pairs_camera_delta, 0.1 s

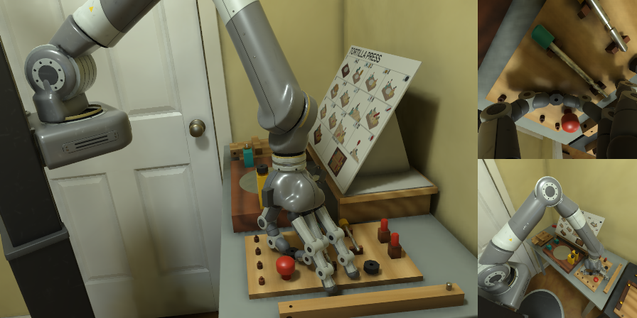R 104 185 709, 8 96 25, 63 15 -76, 20, tips 0 -25 157, 30 110 168, 0 18 160, -30 109 168. Base. Camera 461, -11 -93 -36

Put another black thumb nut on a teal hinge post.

position x=-1 y=-8 z=-3 grip=-15 thumb thumb_x=+0 thumb_y=+5 thumb_z=-3 index index_x=+0 index_y=-8 index_z=+5 middle middle_x=+0 middle_y=-9 middle_z=-4 ring ring_x=+0 ring_y=-7 ring_z=+4 | base forward=+0 left=+0 turn_left=+0.0
